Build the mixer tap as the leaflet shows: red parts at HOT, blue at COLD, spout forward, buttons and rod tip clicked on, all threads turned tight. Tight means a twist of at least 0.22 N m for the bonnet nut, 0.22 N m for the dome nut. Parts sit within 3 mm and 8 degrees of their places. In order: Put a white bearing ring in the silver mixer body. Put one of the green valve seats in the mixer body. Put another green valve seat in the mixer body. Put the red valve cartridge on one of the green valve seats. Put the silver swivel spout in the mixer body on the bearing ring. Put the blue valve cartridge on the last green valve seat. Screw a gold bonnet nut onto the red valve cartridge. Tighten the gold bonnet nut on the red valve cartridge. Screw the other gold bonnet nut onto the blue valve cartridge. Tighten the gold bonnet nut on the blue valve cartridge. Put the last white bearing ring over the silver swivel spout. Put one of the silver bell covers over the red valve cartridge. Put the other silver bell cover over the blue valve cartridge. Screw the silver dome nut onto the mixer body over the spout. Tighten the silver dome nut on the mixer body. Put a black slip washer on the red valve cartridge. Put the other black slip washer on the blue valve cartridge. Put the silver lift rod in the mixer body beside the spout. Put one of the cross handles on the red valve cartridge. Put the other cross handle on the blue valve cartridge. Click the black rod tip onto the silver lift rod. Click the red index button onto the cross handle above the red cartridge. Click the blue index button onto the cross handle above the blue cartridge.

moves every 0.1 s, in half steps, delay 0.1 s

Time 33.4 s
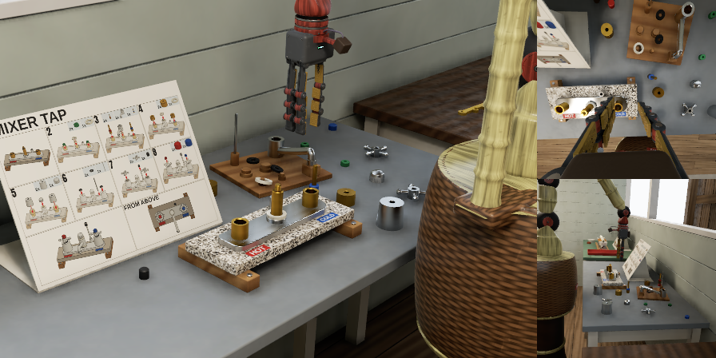C522 R522639675500600499567501575047e581493637

R546498613
R546498613
R548500612
R548498612503500500500
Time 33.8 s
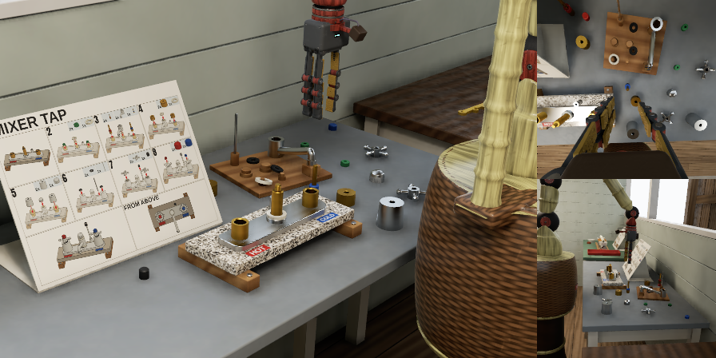C522 R531639698500600499567501575046e583495647

R548498612
R546498613
R545500611
R545500611
